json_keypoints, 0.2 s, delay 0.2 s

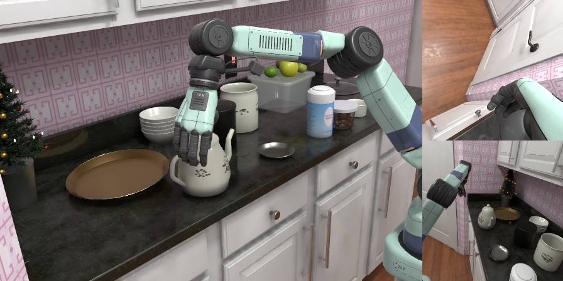R 511 -320 215, -15 -25 -96, 82 51 -27, 40, tips 15 19 125, 21 73 126, 4 75 125, -12 75 122, -27 77 109. Camera 1059 313 583, -62 -69 -38, -73 68 -5
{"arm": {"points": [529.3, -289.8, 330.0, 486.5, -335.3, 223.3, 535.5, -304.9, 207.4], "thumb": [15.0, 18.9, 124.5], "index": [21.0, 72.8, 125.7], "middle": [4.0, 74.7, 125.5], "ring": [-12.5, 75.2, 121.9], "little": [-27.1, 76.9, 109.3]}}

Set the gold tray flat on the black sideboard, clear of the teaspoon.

{"arm": {"points": [550.9, -374.1, 260.6, 525.4, -449.7, 168.7, 542.0, -419.3, 147.9], "thumb": [15.0, 28.0, 124.6], "index": [21.0, 63.1, 125.8], "middle": [4.0, 63.4, 125.6], "ring": [-12.5, 64.1, 121.9], "little": [-27.3, 65.6, 109.4]}}
